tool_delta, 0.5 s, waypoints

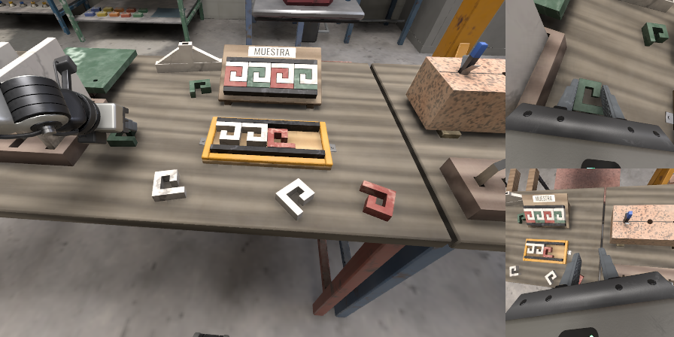R 327 68 330, -11 82 56, 98 0 19, 33. L -291 351 419, 0 74 67, 100 0 0, 42. Base. Camera 379, 0 76 65, 100 0 0

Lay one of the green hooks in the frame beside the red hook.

L523504468501500499490
